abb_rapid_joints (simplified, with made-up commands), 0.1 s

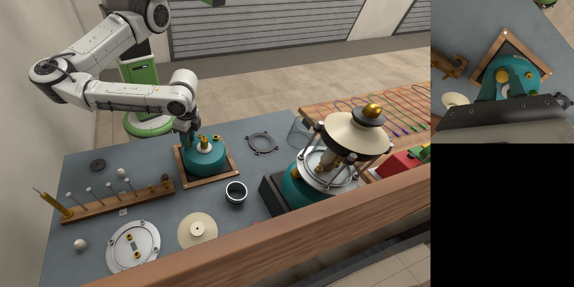R joints 71 78 -98 123 -105 91 -161, 659 -53 104, 0 -1 -100, -56 83 0, 28. Torso joints 440. Base. Camera 1107 -257 637, -54 39 -75, 55 83 4
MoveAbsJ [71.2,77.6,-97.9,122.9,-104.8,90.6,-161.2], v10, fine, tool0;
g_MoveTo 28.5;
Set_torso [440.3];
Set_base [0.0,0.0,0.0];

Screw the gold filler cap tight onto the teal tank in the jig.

MoveAbsJ [71.3,77.4,-98.4,122.8,-105.2,90.2,-161.4], v30, fine, tool0;
g_MoveTo 0.1;
Set_base [0.0,-0.1,0.0];
